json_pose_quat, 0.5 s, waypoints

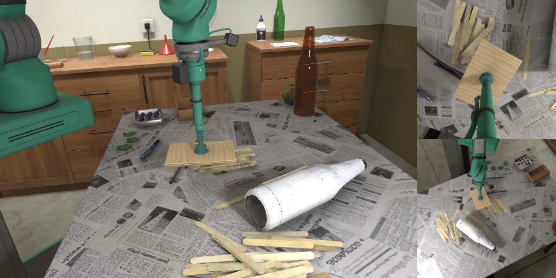R 208 -497 821, 1 -1 -100, -22 -97 0, 0. Camera -242 -913 1122, 69 60 -41, 64 -77 -6
{"arm": {"position": [0.208, -0.497, 0.821], "rotation": [0.002, 0.994, -0.112, 0.004], "gripper": 0.000}}

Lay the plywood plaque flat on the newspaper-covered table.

{"arm": {"position": [0.099, -0.455, 0.811], "rotation": [0.000, 0.994, -0.112, -0.001]}}
